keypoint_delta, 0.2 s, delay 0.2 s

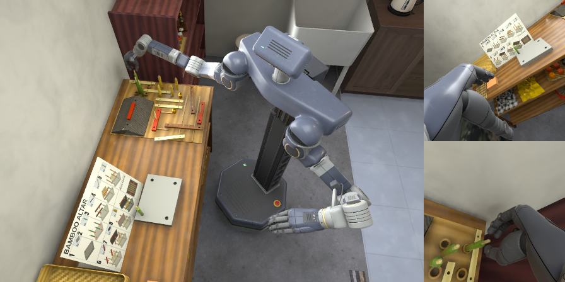R -465 1211 1264, 1 100 0, -93 1 38, 21, tips 15 29 125, 24 65 126, 6 65 125, -10 40 66, -21 39 59. L 257 978 281, -24 97 2, 97 24 -6, 96, tips 15 12 123, 21 -106 124, 4 -106 125, -13 -107 122, -28 -104 102. Base. Camera 1374, 0 85 53, 100 0 0

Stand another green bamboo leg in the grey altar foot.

R500543499496501502504500498t500500500i500500500m500500500r500500500l500500500 L500500500500500500500500500 B500500500
